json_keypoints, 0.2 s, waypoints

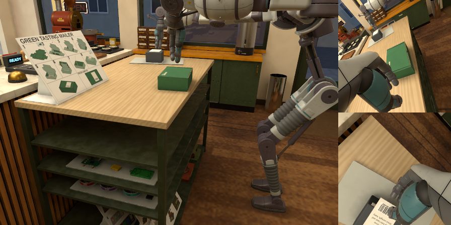R 952 -333 973, -12 73 -67, 11 -66 -74, 20, tips 21 38 153, 30 79 155, 6 79 154. L 553 560 1057, -1 0 -100, -35 94 0, 25, tips 22 -35 153, 30 -81 155, 6 -80 155. Base. Camera 290 1557 1240, 26 -88 -39, -96 -29 1
{"right": {"points": [966.6, -421.1, 1053.6, 950.2, -319.7, 988.3, 954.8, -346.4, 958.3], "thumb": [21.5, 37.8, 152.7], "index": [30.1, 78.6, 154.8], "middle": [6.0, 78.8, 154.5]}, "left": {"points": [553.4, 559.8, 1176.6, 545.0, 580.8, 1056.7, 560.6, 538.6, 1056.6], "thumb": [21.6, -35.3, 153.3], "index": [29.6, -80.9, 154.9], "middle": [5.7, -80.4, 154.6]}, "base": [0.0, 0.0, 0.000]}

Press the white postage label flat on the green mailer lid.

{"right": {"points": [965.2, -410.6, 1037.3, 949.0, -309.7, 971.2, 953.9, -336.6, 941.4], "thumb": [21.6, 37.7, 152.8], "index": [30.1, 78.2, 154.3], "middle": [6.2, 78.7, 154.4]}, "left": {"points": [553.0, 559.8, 1177.2, 544.7, 580.7, 1057.2, 560.3, 538.7, 1057.2], "thumb": [21.7, -35.0, 153.4], "index": [29.5, -80.9, 154.9], "middle": [5.7, -80.6, 154.7]}, "base": [0.3, -0.2, 0.000]}
